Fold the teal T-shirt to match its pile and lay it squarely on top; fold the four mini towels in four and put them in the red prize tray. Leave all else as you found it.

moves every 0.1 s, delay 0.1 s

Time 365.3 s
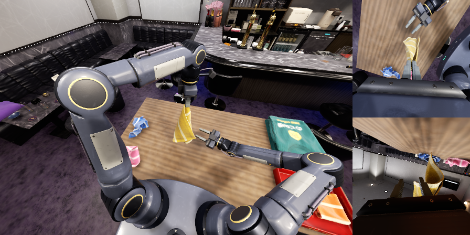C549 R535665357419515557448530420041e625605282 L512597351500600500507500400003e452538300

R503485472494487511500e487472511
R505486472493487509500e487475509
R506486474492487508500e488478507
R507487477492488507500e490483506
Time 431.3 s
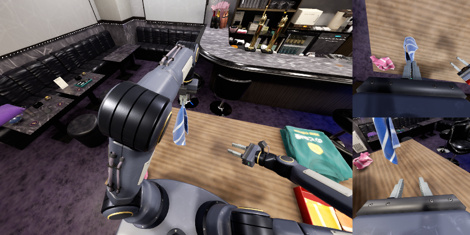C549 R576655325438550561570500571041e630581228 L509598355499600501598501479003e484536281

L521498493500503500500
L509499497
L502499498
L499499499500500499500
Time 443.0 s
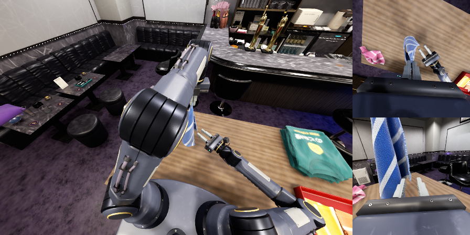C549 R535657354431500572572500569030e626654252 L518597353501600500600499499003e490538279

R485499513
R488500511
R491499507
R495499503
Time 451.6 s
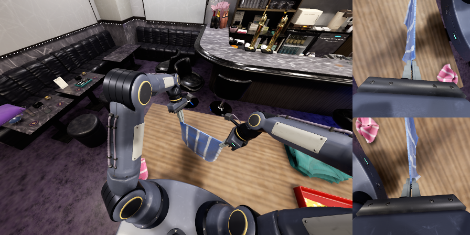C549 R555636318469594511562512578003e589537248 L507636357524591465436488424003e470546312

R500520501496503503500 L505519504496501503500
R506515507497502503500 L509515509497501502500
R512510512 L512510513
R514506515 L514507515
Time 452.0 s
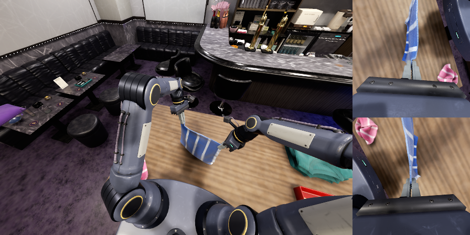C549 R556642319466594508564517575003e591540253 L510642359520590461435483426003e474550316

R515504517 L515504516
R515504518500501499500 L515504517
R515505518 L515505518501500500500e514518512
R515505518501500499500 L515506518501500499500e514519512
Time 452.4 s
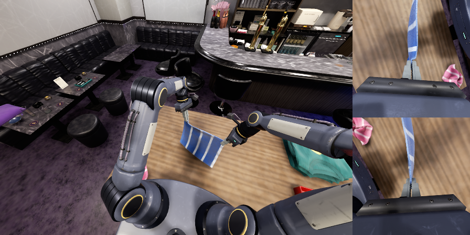C549 R562644327466594508564517575003e594543259 L516644366520590461435483426003e478557322

R515505517502500499500 L515505517502500499500
R515506518502500499500 L515506517502500499500
R515507518502500498500 L515507517502500498500
R515508517502500498500 L515509517502500498500
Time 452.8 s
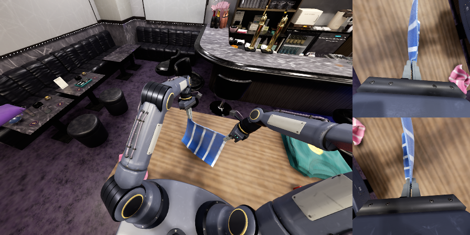C549 R568647334467594509564515575003e597546264 L523647374521591463435485425003e483564326

R514510517503500497500 L514510517503500497500
R513512516503500497500 L513511516504500497500
R513513515504500497500 L512513515504500496500
R513514515504500497500 L513515515504500496500
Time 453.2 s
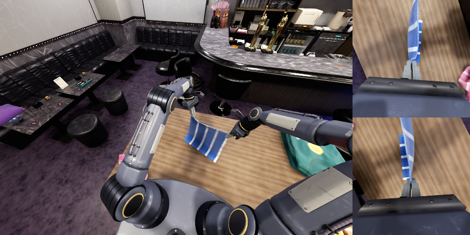C549 R574652341471595513564510576003e599550270 L528652381525591467435490425003e485572331

R513515514504500497500 L513516514504500496500
R512516514504500496500 L512516514504500497500
R511517513504500496500 L511517513504500497500
R510517513505500496500 L511518512504500496500
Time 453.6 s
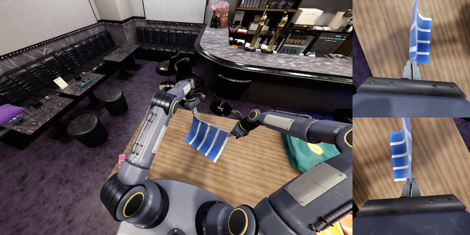C549 R580659347475595518565503576003e601554274 L534658387529591471435497424003e487580334

R510518512505500496500 L510519512505500496500
R510518511504500496500 L509518511505500496500
R507515508503500497500 L507515508504500497500
R505511506503500498500 L505511506
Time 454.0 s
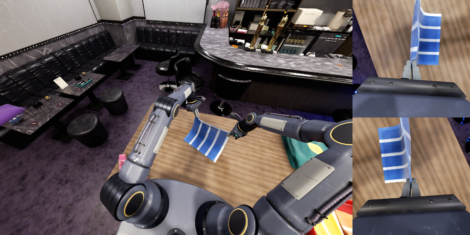C549 R584666353480595523565495576003e602558279 L538666392533591477435505424003e488587337

R502505502 L502505503502500499500
L500501500501500499500
hold
hold
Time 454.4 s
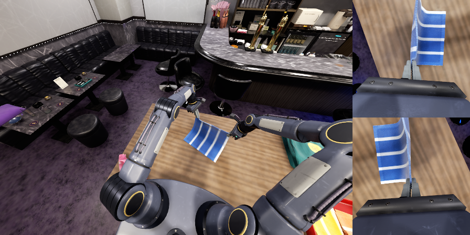C549 R585669354480595525564493576003e602560281 L539669393535591478435507424003e489590337

R499499500
hold
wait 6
R499499499501500499500
R497500496502500498500 L497501497502500499500
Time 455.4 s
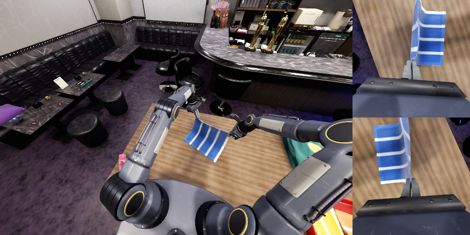C549 R585669354480595525564493576003e602560281 L539669393535591478435507424003e488590337

R494502493503501497500 L494502493504500498500
R492504489504501495500 L491503489507499497500
R490505487505500493500 L489504486509499497500e495467488
R489506486506500492500 L488506485509499497500
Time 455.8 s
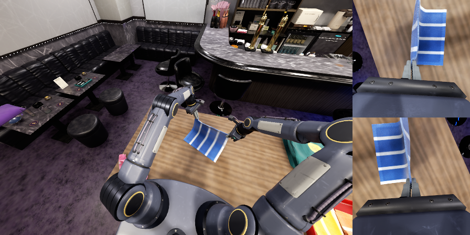C549 R583670351484595528565488575003e600557280 L538670391537591483436512424003e487583335

R489507486506500492500 L488507485509499497500
R489509486507500493500 L488508485509500496500
R489509486507500493500 L488509485508500496500
R489510487506500494500 L488510487507499495500
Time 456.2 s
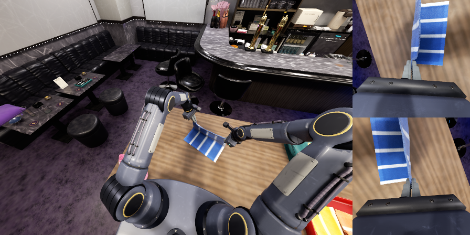C549 R579673346494593536563475574003e589552283 L533673385541591495437525426003e483571331

R489511487506500494500 L490511487507499495500
R490512487506500495500 L490511487506500495500
R491511488506500495500 L490511487506500495500
R492512488506500494500 L490513488506500494500
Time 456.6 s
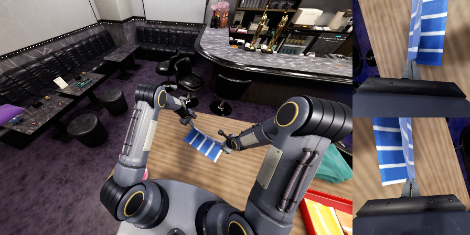C549 R575677341501590544560464571003e571550291 L529677380547588504440535429003e475568332

R492512489506500494500 L490513488506500494500
R492514488506500495500 L491514488505500495500
R492514488506500495500 L491514488505500496500
R493514489505500495500 L492514488505500496500e459521513
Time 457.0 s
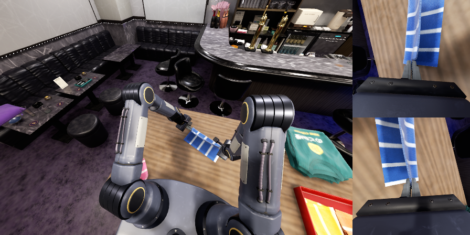C549 R572683337507586551557454568003e553556300 L526683375554584511443545432003e463570335

R492514490505500495500 L492514489506500495500e454527513
R492515490505500496500 L492514490506499495500e455532511
R493516489506500496500 L492515489505499495500
R494516490505500496500 L493515490505500495500
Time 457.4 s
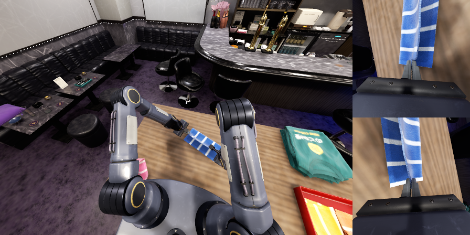C549 R569689333513581557554446565003e540567308 L522689371558580517446554435003e446580340

R494517490505499496500 L493516490505500496500
R494517491504499496500 L494517491504500496500
R494517491504500496500 L495517491504500496500e477532501
R495514493503500497500 L496514493503500497500e484525500
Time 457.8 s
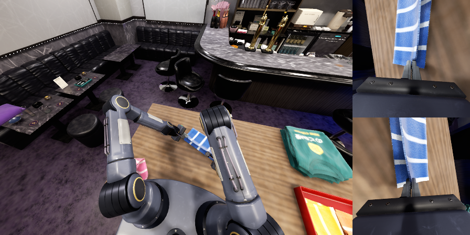C549 R567696329517576563550439561003e531580313 L520696368563575522449561439003e431594342

R497510494503500498500 L498509494503500498500
R499505497 L498505496
hold
hold
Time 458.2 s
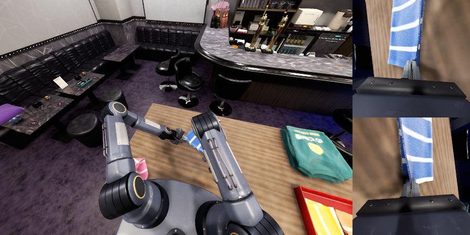C549 R565700327519573565548435559003e526589315 L518700366565572525451564441003e426602342

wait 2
L501499499
R501500499 L502499499
hold
L502499500
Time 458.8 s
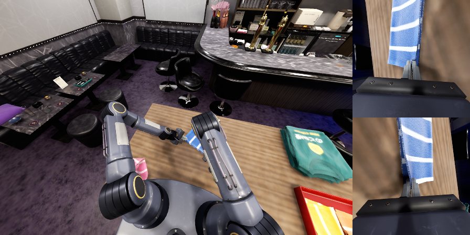C549 R565700327519573565548435559003e526589315 L518700365565572525451564441003e426602342

R501499500
hold
hold
R500499498 L499499498
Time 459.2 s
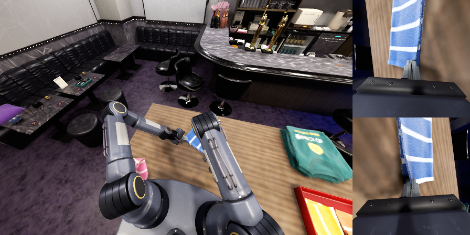C549 R565700327519573565548435559003e527589315 L519700366565572525451564441003e427602342

R499499497500500500511 L499499497500500500511
R499498498 L499498498
R500497499500500500519 L500496499500500500519
R501496499 L500495499
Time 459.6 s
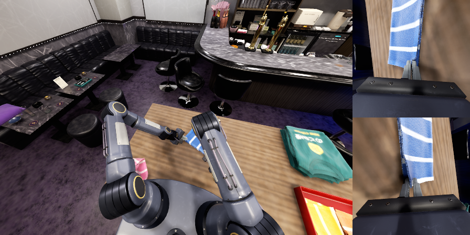C549 R565700327519574565549435559016e526589315 L518700365565572524451564441004e426601342

R500496498 L501496499e502495500
L500497498e501496500
R499499497 L499498496e501497500
R497499495 L497498495e498498499
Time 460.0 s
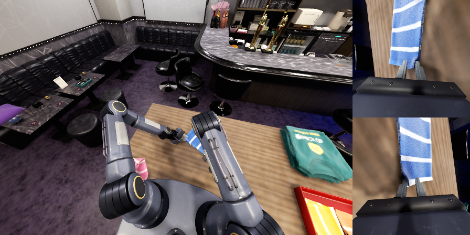C549 R565699327519574565548435559022e526587314 L518699365565572524451564441022e427600342

R496497494 L496498494e496499498
R496494494 L496494494e497495498
R497491495 L497491495
R498487496 L499486497
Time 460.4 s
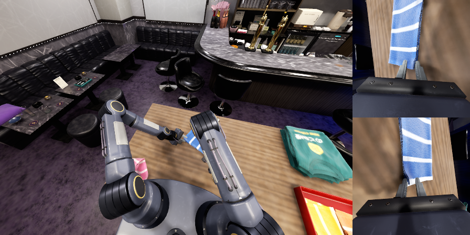C549 R564698325519574565548435559022e525587313 L517697363565572525451564441022e426599341

R500486498 L500486498
R501489499 L500489499
hold
R500499499
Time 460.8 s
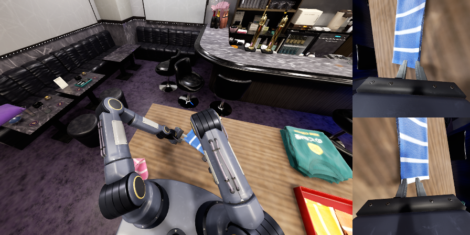C549 R563693324519574565548435559022e525582312 L516693363565572524451564441022e425594340

hold
R500499500500500500503 L501498499500500500503
R503496503498498501500 L501495499498498501500
R506491507495497502509 L502491499495496502509
R510485512491495503500 L503485498492493504500
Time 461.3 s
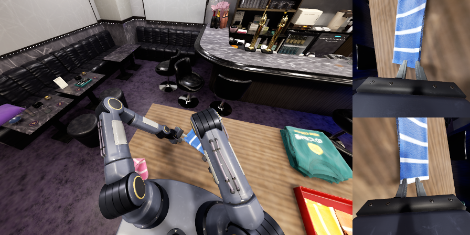C549 R564692325517575564548437561027e528577310 L516692363564573524452562439022e428590340

R511482515488493503505 L503482498489491505511
R511483517487491503500 L504483497488490505500
R509486517487490503500 L504485497488489504503
R507489519488488502500 L505488496490488503500
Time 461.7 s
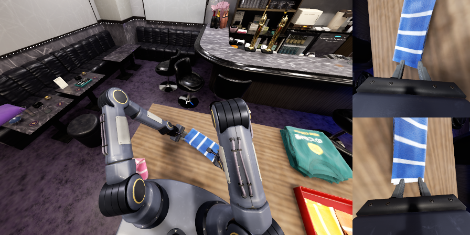C549 R567687331509584554544448573036e540562305 L517687362557579521456551426035e438578338

R504491519490487501504 L505490495491486502500
R501492520491486501500 L504492493492486502500
R500493520491486501500 L504492491492486502504
R501493520492486501500 L505493490492486502500
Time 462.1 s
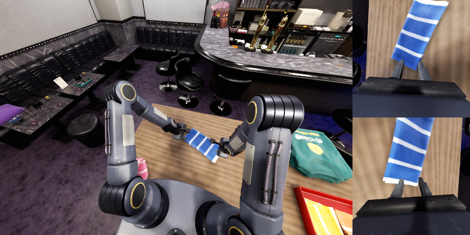C549 R569683339499591541531461587040e562553297 L519682361551584520470539413038e449568334

R502493521492486501505 L505494489492486502500
R501493521492486501500 L505495488492486502500
R499494520492486501500 L506495488492486502505
R496495517492485501500 L506496488492486501500
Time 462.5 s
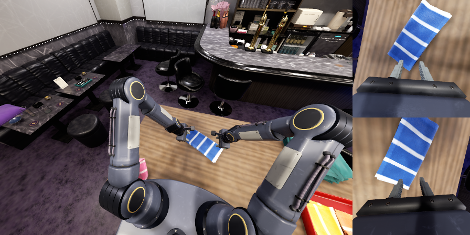C549 R569680348492595529513472595045e591559291 L521680357545587520487528405042e459561329

R495496516492485501504 L506497488491486501500
R495497515492486502500 L506498489491485502500
R495498513492486502500 L508498491492486502504
R495499510493485501500 L509498494493486502500
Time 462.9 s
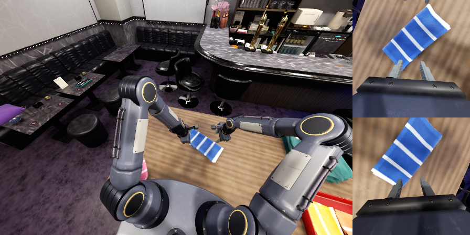C549 R568679356485598515493484598049e600569293 L523679352539590517507516401047e471556323

R495500509494485501504 L508500496494485502500
R494501509496485500500 L509501497495484502500e537500479
R493503509497484500500 L509503496496484502503e536502480
R493505508497484500500 L510505496497484501500e536505480
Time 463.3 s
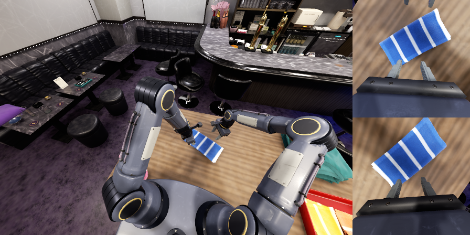C549 R566679360482598502470493595053e600578299 L528679350532593517531507405054e489554312

R493506508497484501503 L511507497497484501500e536508481
R492508508497484501500 L512509497497484502500e538511479
R491509508498484501500 L512509497497484502503e537513478
R490511507498484500500 L512511496497484502500
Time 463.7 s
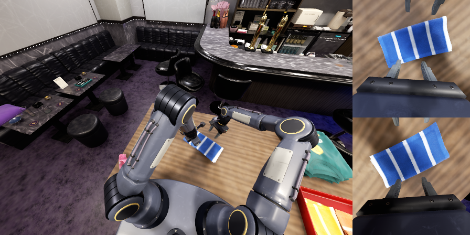C549 R564681364481598494451496587056e599585303 L532682349527594519549504413054e500556306

R489513506498484500503 L512513496496484502500
R489513505497484500500 L512513497496484502500
R489514504497485501500 L512514498497485501503
R491512503498488501500 L511512498498488501500
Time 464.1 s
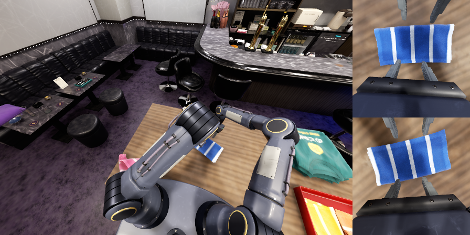C549 R559687367483597485431499572059e592595311 L538687348519596519569501428060e517566295

R493508501499491500500 L508509498498491501500
R495503500500495500500 L504504498499495501500
R498501499500498500500 L500501499500498500500
hold
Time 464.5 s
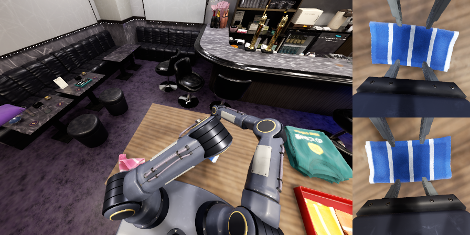C549 R557691367484597482423499564059e590598313 L541691348515597519577500436060e522570291

hold
hold
hold
R498499499
L498499500
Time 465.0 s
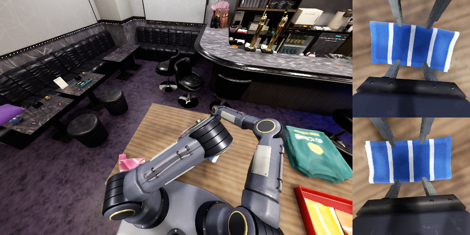C549 R557691367484597482423499564059e590598313 L541691348515597519577500436060e522570292

hold
hold
hold
R498508499 L497509498
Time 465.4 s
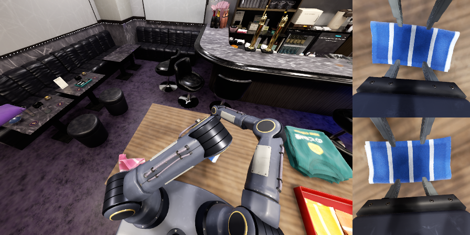C549 R557691367484597482423499564059e590598313 L541691348515597519577500436060e522570292

R497517499500501499500 L496518497499501500500
R497522498 L494523497
R497521498500502500500 L495520498
R499512498500501500500 L496512498500501500500
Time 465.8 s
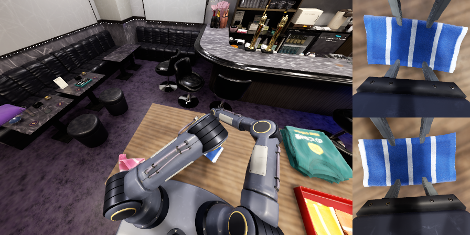C549 R556698367485597482424500565059e589601314 L539698347515597518576500436060e521573296

R499504499
R499499500
hold
L500500499
R499501499 L500501500
